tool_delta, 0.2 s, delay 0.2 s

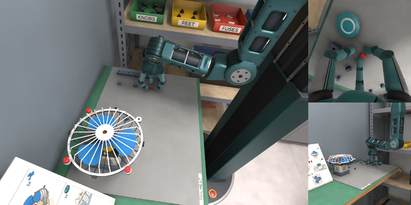R 30 558 557, 0 100 0, 5 0 -100, 30, tips 0 -23 152, 20 12 152, -20 12 152. Base. Camera 578, 6 77 63, 100 -8 0

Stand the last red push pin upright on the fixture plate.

R500500501500500500487t500507500i495497500m504497500 B500500500
